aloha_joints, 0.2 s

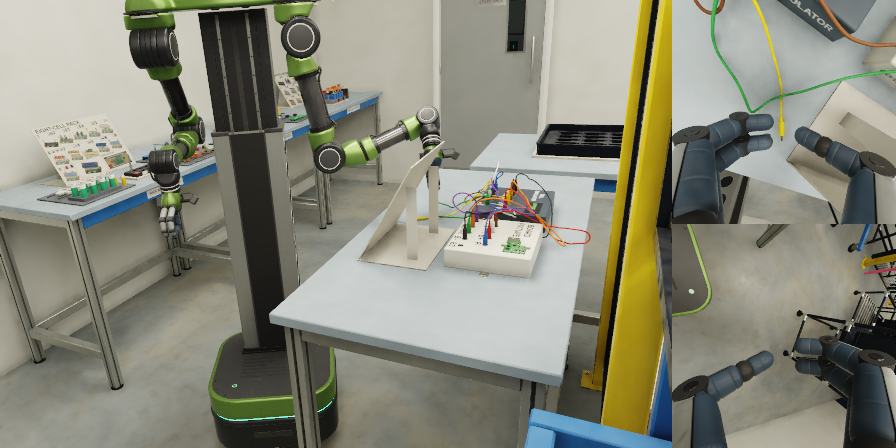R joints 0 -43 135 0 -99 -1, 257 -220 908, 55 1 -84, 84 0 55, 20, tips 0 -19 129, 12 18 130, -12 18 131. L joints 93 3 108 47 -108 98, 147 616 954, 8 4 -100, 99 -8 7, 20, tips 0 19 130, 12 -18 130, -12 -18 131. Torso joints 715. Base. Camera 1785 285 1505, -93 0 -36, 3 100 -7
[1.623, 0.053, 1.884, 0.819, -1.883, 1.712, 0.16, 0.000, 0.019, 0.130, 0.012, -0.018, 0.130, -0.012, -0.018, 0.131, 0.008, -0.755, 2.364, 0.001, -1.728, -0.014, 0.16, 0.000, -0.019, 0.129, 0.012, 0.018, 0.130, -0.012, 0.018, 0.131, 0.715, 0.000, 0.000, 0.000]

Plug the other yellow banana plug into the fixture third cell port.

[1.575, 0.020, 1.860, 0.695, -1.847, 1.795, 0.16, 0.000, 0.019, 0.130, 0.012, -0.018, 0.130, -0.012, -0.018, 0.131, 0.008, -0.755, 2.364, 0.001, -1.728, -0.014, 0.16, 0.000, -0.019, 0.130, 0.012, 0.019, 0.131, -0.012, 0.018, 0.131, 0.715, 0.000, 0.000, 0.000]
